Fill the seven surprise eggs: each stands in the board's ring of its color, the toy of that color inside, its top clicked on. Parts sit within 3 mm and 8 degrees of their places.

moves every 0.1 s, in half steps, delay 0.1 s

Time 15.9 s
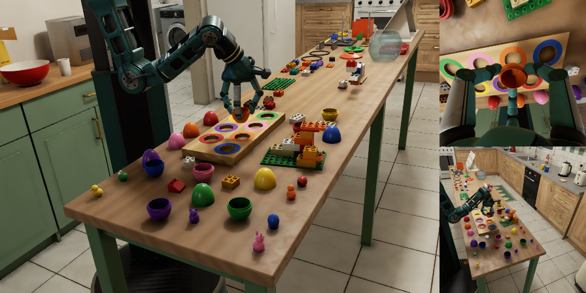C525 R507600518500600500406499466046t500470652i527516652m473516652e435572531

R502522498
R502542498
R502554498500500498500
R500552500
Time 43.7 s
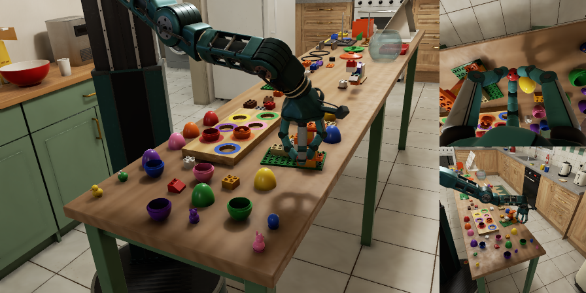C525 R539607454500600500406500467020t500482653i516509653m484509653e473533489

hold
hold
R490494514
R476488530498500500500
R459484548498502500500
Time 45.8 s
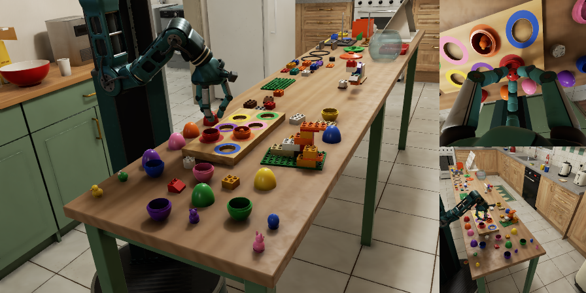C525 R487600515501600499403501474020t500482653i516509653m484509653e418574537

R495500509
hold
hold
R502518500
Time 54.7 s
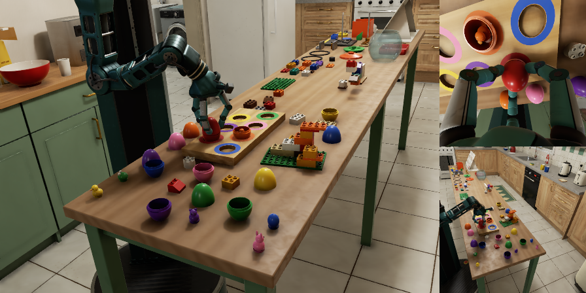C525 R486610519502600499404501472044t500474652i529517652m473516652e412574540

R498518500i474486488m526487488
R498524500t500518492i474486488m526487488
R498528500t500519491
R498528500
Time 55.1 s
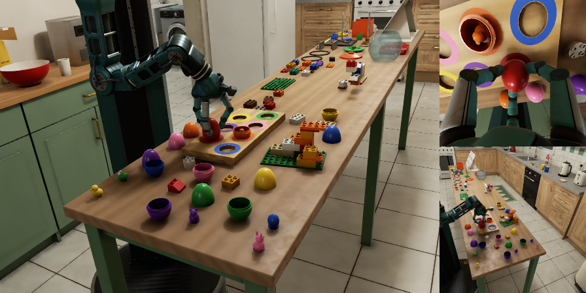C525 R486611519501600499404501472044t500475652i529517652m473516652e412574540

hold
hold
R498514500
R498502500
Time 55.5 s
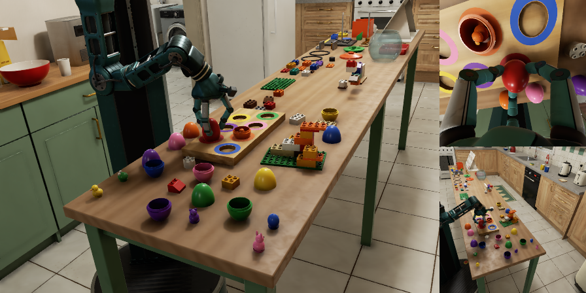C525 R486611519501600499404500472044t500475651i529517651m473516651e412574540

R498490500
R498482500
R500480500
R498484500
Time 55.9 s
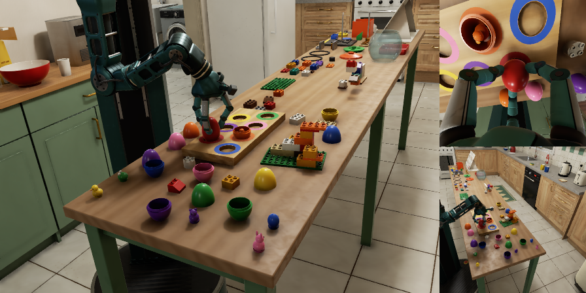C525 R486609519500600500404500472044t500475651i529517651m473516652e412574539

hold
hold
hold
R502510498
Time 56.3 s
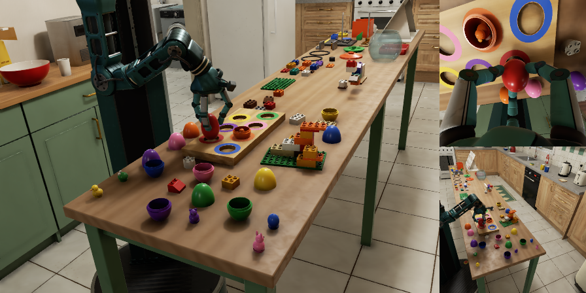C525 R486607519500600500404500472044t500475651i529517651m473516652e413574539

R500518498
R498520500
R498514500
R500508500
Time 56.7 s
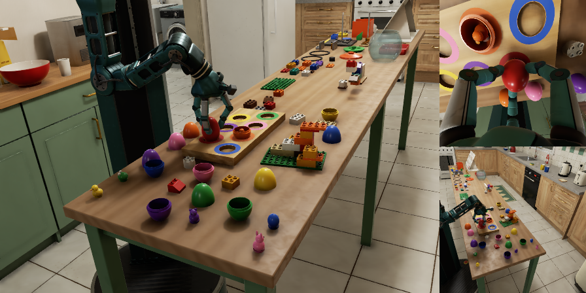C525 R486610519500600500404500472044t500475651i529517651m473516652e412574540

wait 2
Rt500510496i486492495m513492495
Rt500499500i499500500m501500500
Ri501500500m499500500
Rt500499500i501501500m499501500
Rt500499500i501501500m499501500
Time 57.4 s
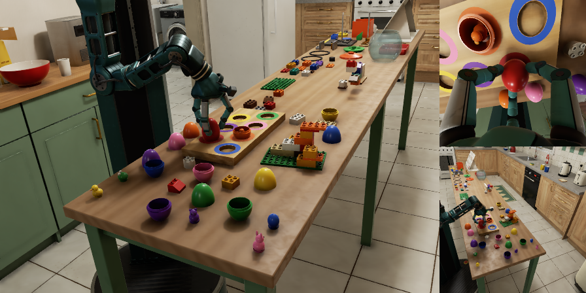C525 R486611519500600499404500472048t500473652i531518652m471517652e412574540

Rt500498500i502501500m498501500
Rt500488500i507504500m493504500
Rt500487500i507504500m493504500
Rt500491501i504503501m496502501
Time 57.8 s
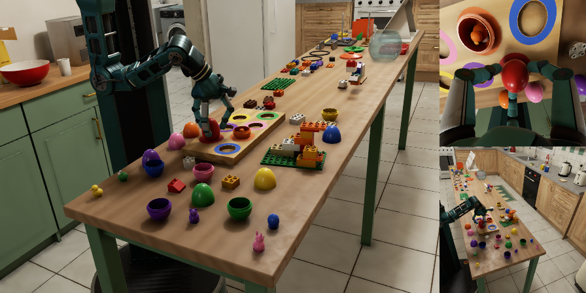C525 R486611519500600500404500472063t500463652i536521652m465520652e411574540

Ri500500501m500500501
Ri498499500
hold
Ri498499500
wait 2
R499484496500502500500t500494500i504503500m495503500
R498466486500506500500t500492500i506504500m493504500
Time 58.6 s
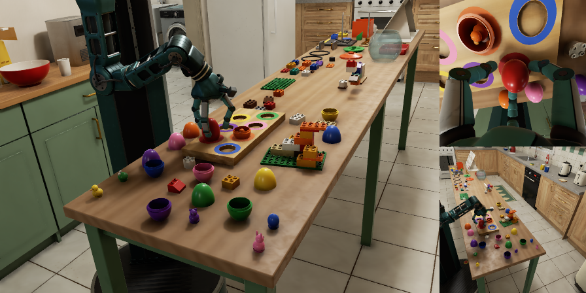C525 R486611519500600500404500472064t500460653i535520652m465520653e412574540

R497454464500514500500
R495454440500520500500t500497500
R492460418500524500500
R490466404500524500500
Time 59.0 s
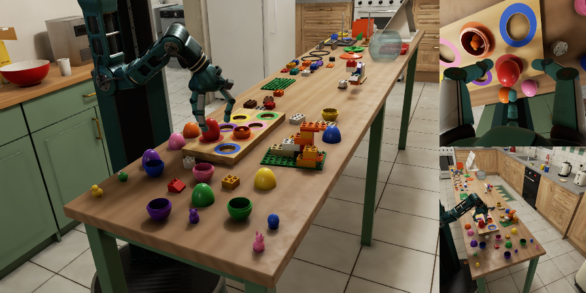C525 R485602510500600500402500482079t500452653i541523652m459524653e418574537

R489480398500522502500
R489494396500518502500
R489514398500514500500
R490530404498512500500
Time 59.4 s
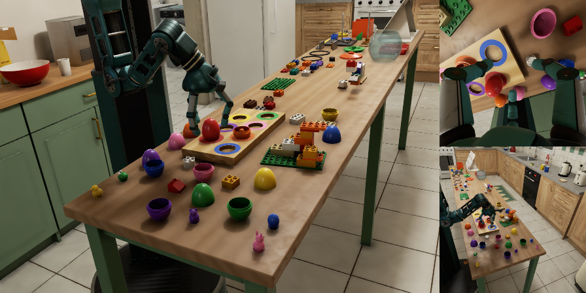C525 R483599489500600501400500497079t500452653i541524652m459524653e426574528

R492534416498510500500
R494530430498510500500
R494524446498508500500
R495518462498506500500
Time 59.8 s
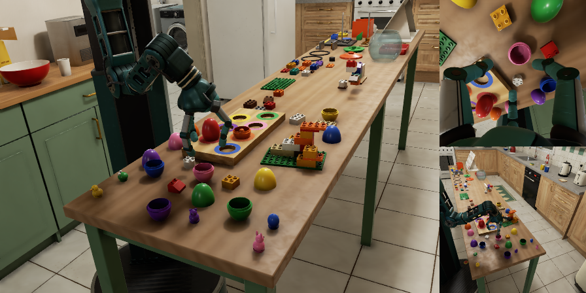C525 R481605472500600501400500505079t500452653i541524652m459524653e428572522

R497508480
hold
R500500500
hold
R500504502t500503500i498499500m503498500
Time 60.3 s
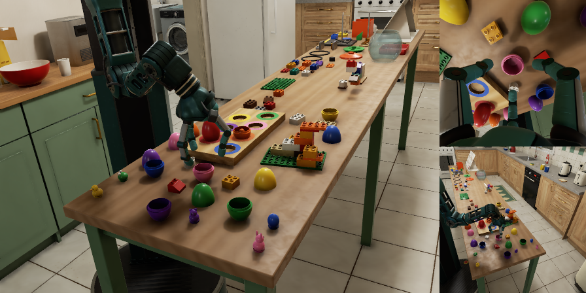C525 R480607468500600500400500506079t500452653i541524652m459524653e429572521

R500520502t500505500i496498500m505497500
R500538502t500505500
R500544500t500505500i496498500m505497500
R500540500t500505500i496498500m505497500
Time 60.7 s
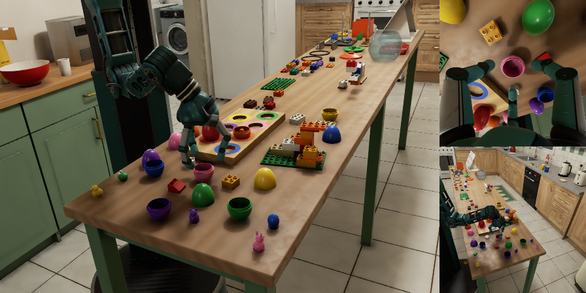C525 R480611469500600500400500506071t500456653i538522652m462522653e428573522

R500532500t500506500i496498500m505497500
R498522500t500506500i496498500m505497500
R498510500t500506500i496497500m505497500
R500502500t500506500i496497500m505497500
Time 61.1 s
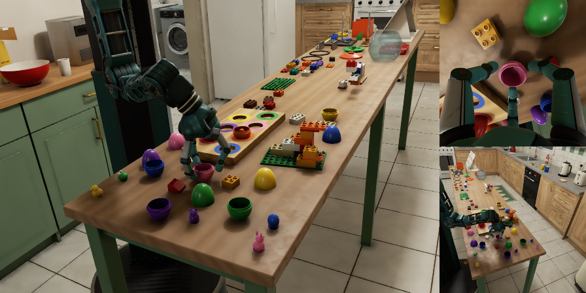C525 R480618469500600500400500506060t500463653i534520652m468519653e427573524

Rt500506500i496497500m505497500
Rt500506500i496498500m505497500
R500500500t500503500i496497500m502499500
Rt500503499i496498499m505497498
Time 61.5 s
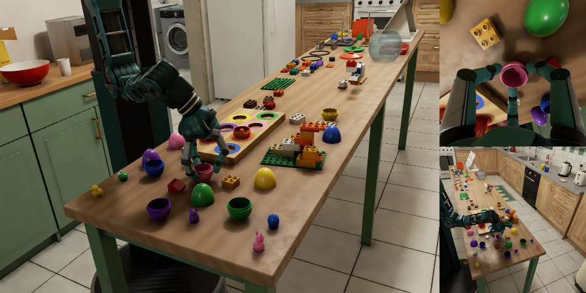C525 R480618469500600500400500506048t500470653i530517653m473516653e427573524

Rt500507497i491495497m510494496
R500498500t500511496i487493495m514492494
R503482506500498500500
R508462513500496500500
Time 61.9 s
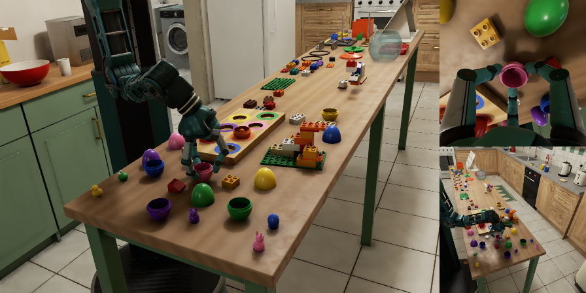C525 R480618469500600500400500506045t500471652i529517652m474515652e427573524

R519446532500490500500
R530438552500484500500
R541438571500480500500
R546442580502478500500
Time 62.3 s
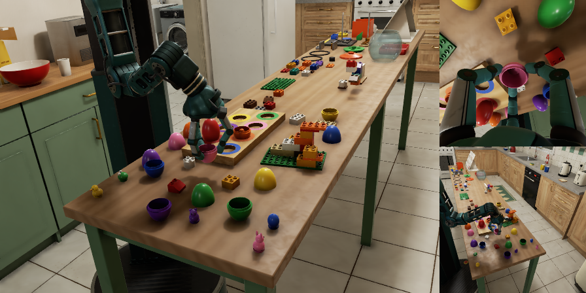C525 R486605479500600499400500496045t500471652i529517652m474515652e429573525

R549452588502476500500
R552464594500474500500
R554480597500474500500
R557492599502474500500
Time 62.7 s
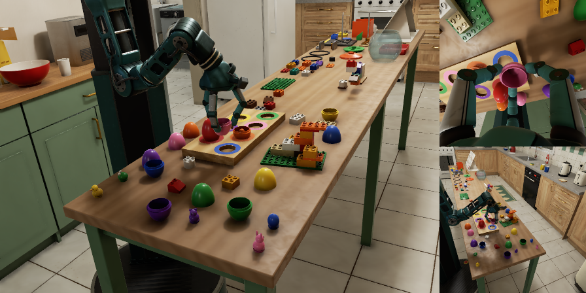C525 R497597498500600499402500478045t500471652i529517652m474515652e433573527

R557500599502474500500
R557504599502474500500
R556506597502476500500
R554510595502476500500
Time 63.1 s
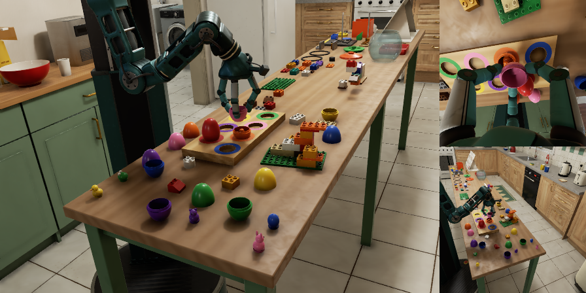C525 R509598519499600499408499461045t500471652i529517652m474515652e438572530

R549512586502478500500
R541512575502482498500
R532510556502488498500
R522508539502490500500
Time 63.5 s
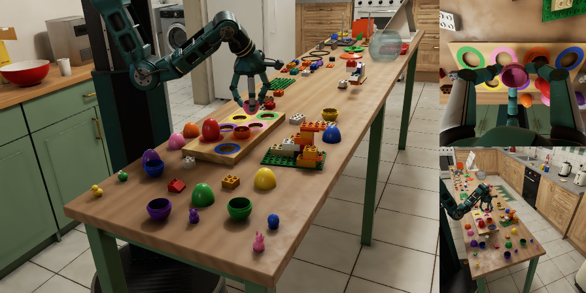C525 R517600535500600500414500449045t500471652i529517652m474515652e443571534

R511504521
hold
R500500500500500498500
hold
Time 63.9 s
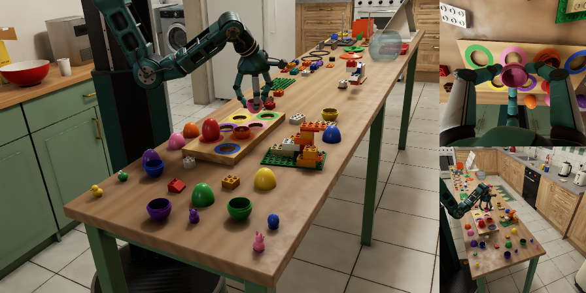C525 R519601538500600500416500447045t500471652i529517652m474515652e444570534

hold
R500520500
R502542500
R500554500
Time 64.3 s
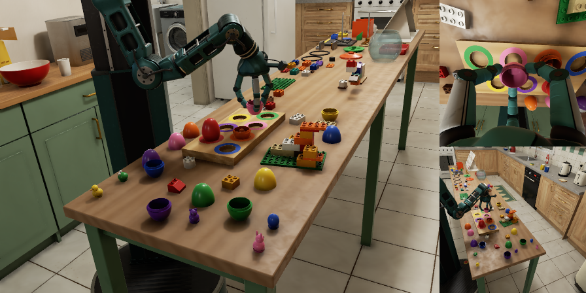C525 R519605538500600500416500446045t500471652i529517652m474515652e443571534

R500552500
R498542500
R500528500
R500516500
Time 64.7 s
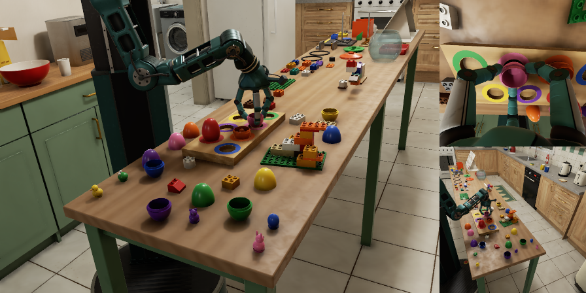C525 R519613538500600500416500446045t500471652i529517652m474515652e440571535

R500510500t500510496i488492496m512493496
hold
R500502500
hold
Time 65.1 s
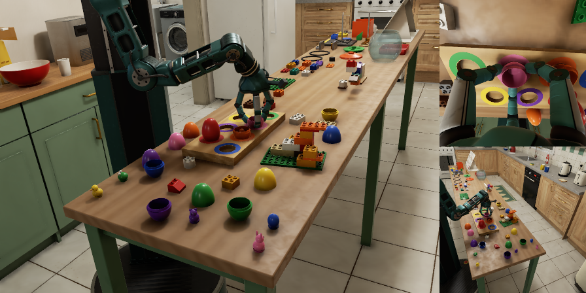C525 R519615538500600500416500446045t500471652i529516652m474515652e440571535

hold
Rt500507498i491494497m509495497
Rt500502499i497498499m503498499
Rt500499500i501500500m499500500
Rt500499500i501501500
Rt500499500i501501500m499501500
Rt500498500i502501500m498501500
Rt500493500i505503500m494503500
Rt500491500i506504500m493504500
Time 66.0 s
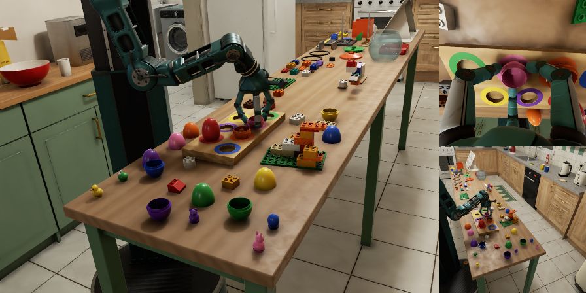C525 R519615538500600500416500446053t500467652i532518652m471517653e440571535

Ri504502500
Ri501500500
hold
hold
R493480495500502500500t500497500i502501500m497502500
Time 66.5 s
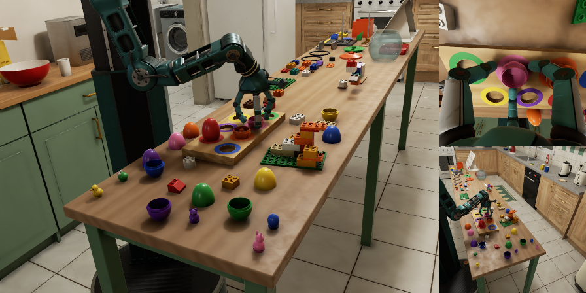C525 R519615538500600500416500446065t500460652i535520652m465520653e440571535

R484462488500504500500t500493500i506504500m494504500
R466448473500504500500t500493500
R450442459500504502500
R433442445500504502500
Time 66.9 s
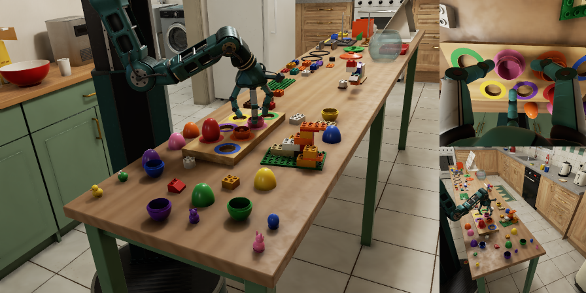C525 R516608535500600500414500448075t500454652i540523652m460523653e438572534

R422448436
R415460431500502500500
R413472430500504500500
R411486428498506502500
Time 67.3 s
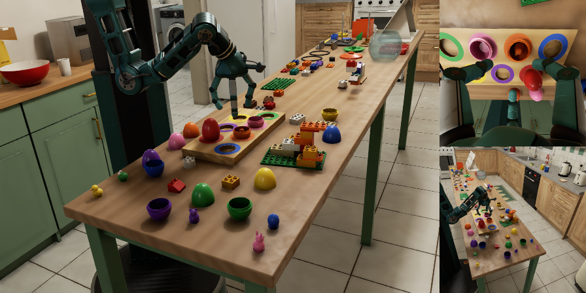C525 R501597522501600500413501450079t500452652i541524652m459524653e431573532

R408494424498506502500
R408500424498510502500
R408502424498512500500
R409508426495516497500
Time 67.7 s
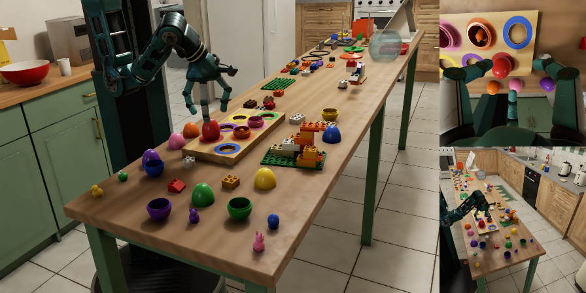C525 R480595505501600500410501456079t500452652i541524652m459524653e421574534

R409514426493518495500
R411524428493522497500
R415532429496524501500
R426538438499524504500
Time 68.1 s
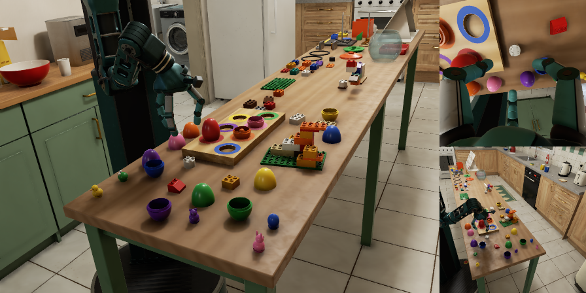C525 R461599490504600496405503469079t500452652i541524652m459524653e417574539

R436540447503520506500
R452532459505516505500
R465522469507514505500
R481512482
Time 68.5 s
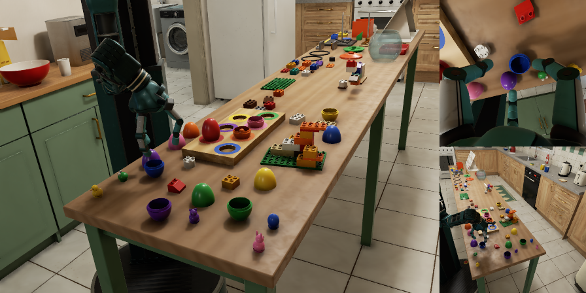C525 R449606480501600499402501482079t500452652i541524652m459524653e418574536

hold
hold
hold
hold
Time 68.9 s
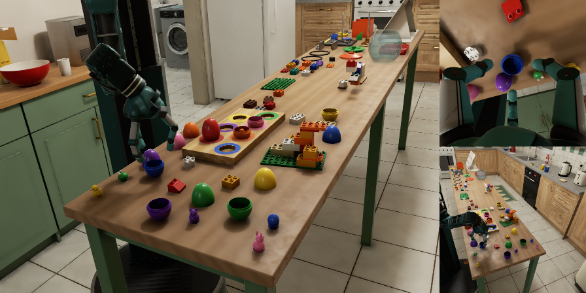C525 R448607479500600500401500484079t500452652i541524652m459524653e418574536

R502520502t500503500i498499500m502499500
R502540502t500505500i496498500m504497500
R500546502t500505500
R500540500t500505500i496498500m504497500
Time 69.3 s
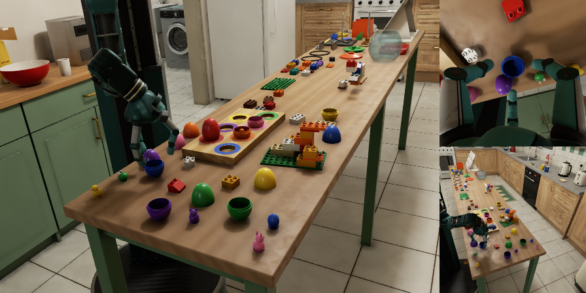C525 R448612479500600500401500484073t500456652i539523652m461522653e418574538

R500532500t500505500i496498500m505497500
R500522500t500505500i496498500
R500510500t500505500i496498500m505497500
Rt500505500i496498500m505497500
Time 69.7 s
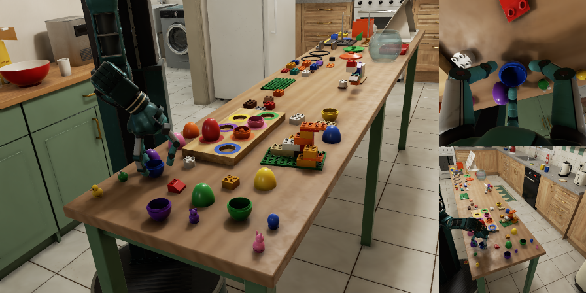C525 R448618479500600500401500484064t500461652i536521652m466520653e418574539

Rt500505500i496498500m505497500
Rt500505500i496498500m505497500
Rt500505500i496498500m505497500
Rt500505500i496498500m505497500
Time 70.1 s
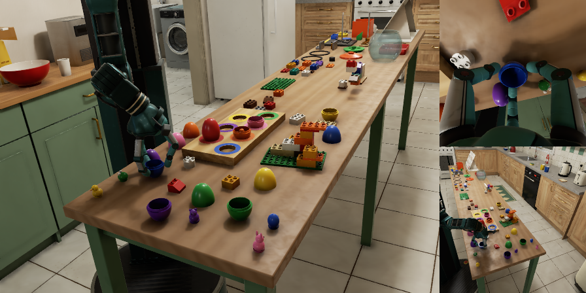C525 R448618479500600500401500484051t500468652i531518652m472516653e418574540

Rt500501500i499499500m502499500
R500498500t500504498i494497498m506496497
R504484501500498500500t500508497i489494496m511494495
R515466506500494500500t500510496i487492495m513492494
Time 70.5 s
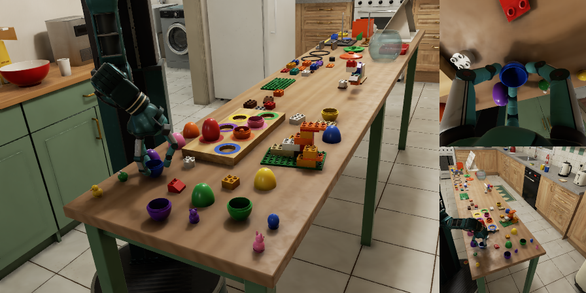C525 R448618479500600500401500484048t500469652i530517652m473515653e418574540

R534454513500488500500m512493495
R553450521500482502500t500509497
R573450528500480500500
R585454532500480500500
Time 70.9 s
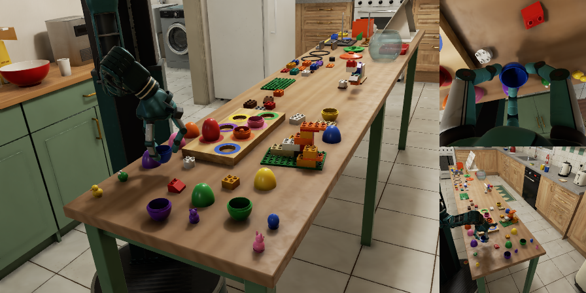C525 R458607483500600500404499473046t500470652i529517652m474515652e419574535

R592462537502484500500
R597472539502486500500
R597484539502490498500
R596492537500492498500
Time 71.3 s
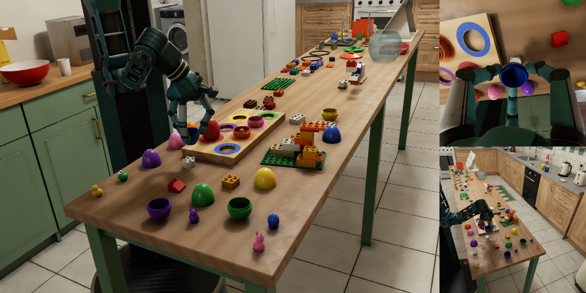C525 R478601491499600500407499463046t500470652i529517652m474515652e424574529

R586498534500492498500
R573500530502492498500
R556500522502494498500
R538500515500494498500
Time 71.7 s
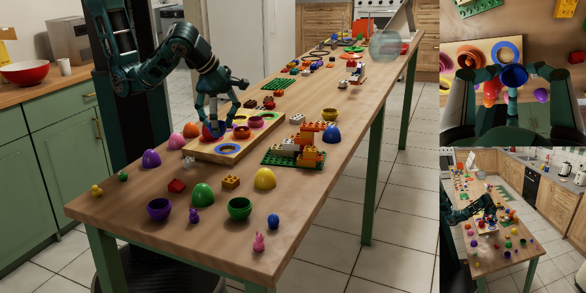C525 R493600497499600500409499458046t500470652i529517652m474515652e431573526

R519500507
hold
R500500500
hold
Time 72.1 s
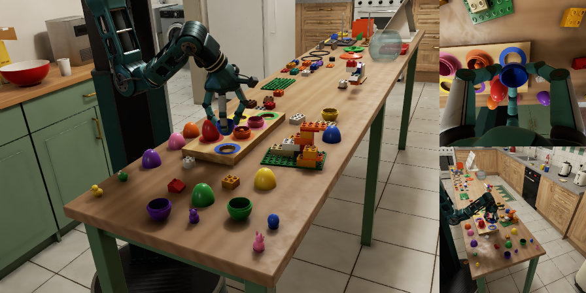C525 R496600498500600500410500457046t500470652i529517652m474515652e433572526

R500504500
R500520502
R498540502
R498552502
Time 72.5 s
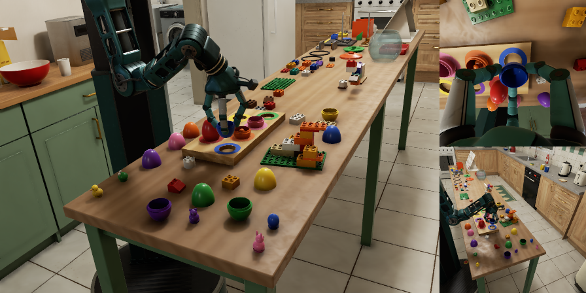C525 R496603499500600500410500456046t500470652i529517652m474515652e432573526

R498554502
R500542502
R500528500
R500518500
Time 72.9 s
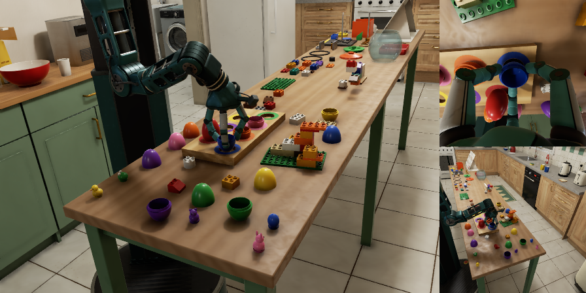C525 R496613499500600500410500457046t500470652i529517652m474515652e429573529

R500510500
hold
R500500500
hold
hold
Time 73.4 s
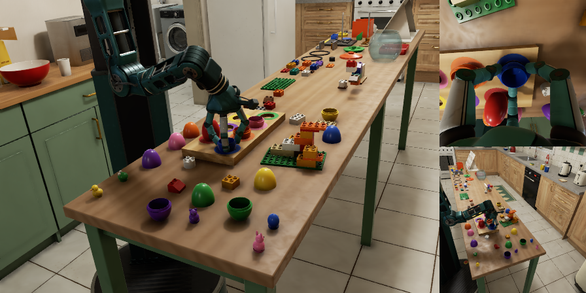C525 R496615499500600500410500457046t500470652i529517652m474515652e428573529

Rt500504499i494496499m506497499
Rt500499500i499500500m501500500
Ri501500500m499500500
Rt500499500i501501500m499501500
Rt500498500i502501500m498501500
Rt500497500i502501500m498501500
Rt500493500i505503500m493504500
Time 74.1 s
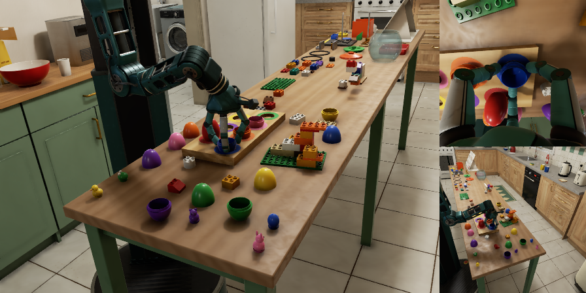C525 R496615499500600500410500457052t500467652i531518652m472516652e428573529

hold
Rt500495500i502501500
hold
hold
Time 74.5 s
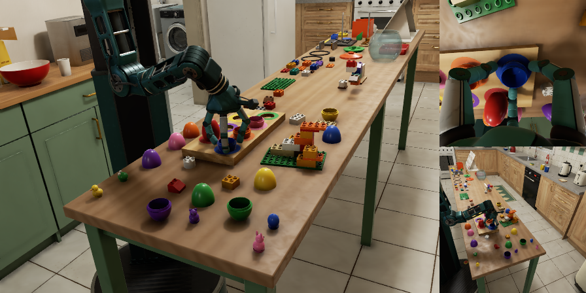C525 R496615499500600500410500457064t500460652i535520652m465520652e428573529

hold
R501484490502504500500t500494500i505503500m495503500
R500468474502508500500t500492500i507504500m493504500
R504466443500518500500
R506474418500528500500
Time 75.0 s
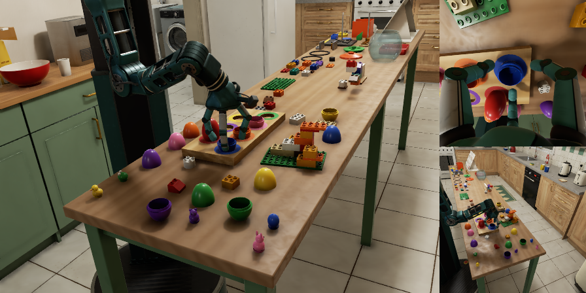C525 R496611495500600500408501460075t500454652i539523652m461523652e430573528

R507482398500536502500
R507488392500538502500
R506494390498540500500
R506496390498540500500
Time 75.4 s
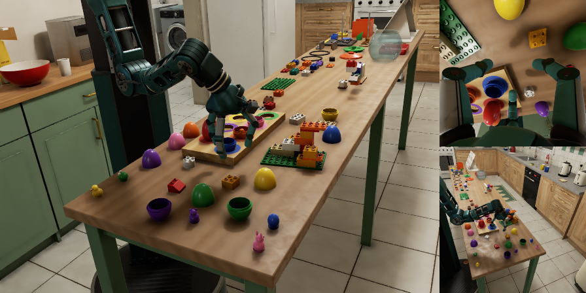C525 R498607474500600501401500485079t500452652i541524652m459524652e436570518

R506498388498540500500
R507498384498540500500
R507500382498538500500
R507500384498536498500
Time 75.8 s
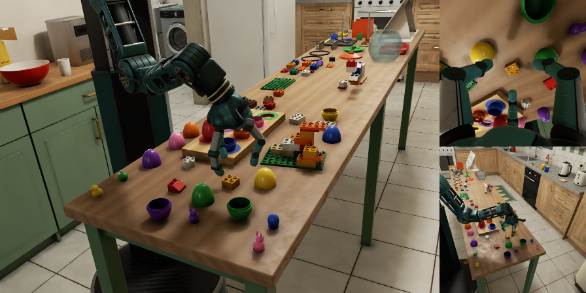C525 R499607451499600501401499514079t500452652i541524652m459524652e442565506

R507500396498530498500
R505498408498524500500
R506498430498516500500
R503500451498510500500
